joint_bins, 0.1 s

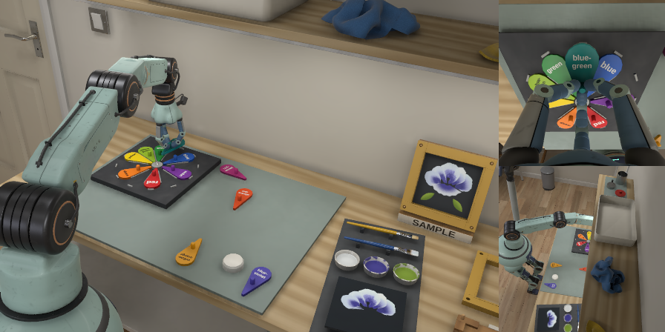R joints -20 65 36 -3 71 141, 648 236 80, 2 0 -100, -50 -87 -1, 7, tips 0 -11 146, 11 7 145, -9 6 145. Torso joints 282. Base. Camera -472 -698 912, 73 42 -54, 50 -86 1

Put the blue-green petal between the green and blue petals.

128 126 136 128 119 129 0 128 128 128 128 128 128 128 128 128 128 128 128 128
